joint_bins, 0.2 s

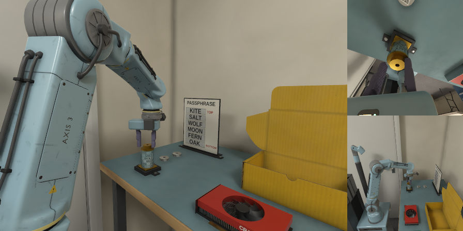R joints -7 10 23 102 -27 80 149, 436 189 948, 1 1 -100, 63 -78 0, 40. Torso joints 319. Base. Camera 74 -295 1125, 69 71 -12, 72 -69 1

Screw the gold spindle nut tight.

134 132 137 124 125 130 53 142 128 128 128 128
